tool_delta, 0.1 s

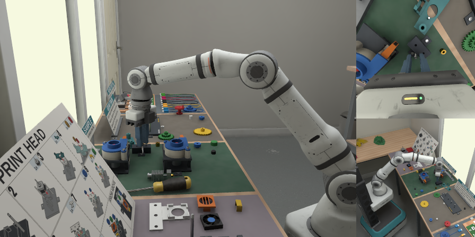R -120 396 957, 0 100 1, 54 -1 84, 21. Camera 1244, 0 31 95, 100 -1 0

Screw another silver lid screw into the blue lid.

R500500500500500500479
